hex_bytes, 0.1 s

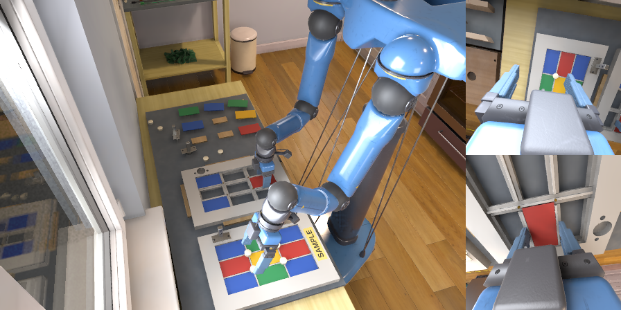R 106 1110 934, 0 100 1, -28 -1 96, 60. L 43 933 502, -32 92 -23, -29 14 95, 94. Base. Camera 1152, -1 72 69, 100 1 0

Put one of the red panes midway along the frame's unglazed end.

7FC8247CE80681380042A800800800800800800000800800800
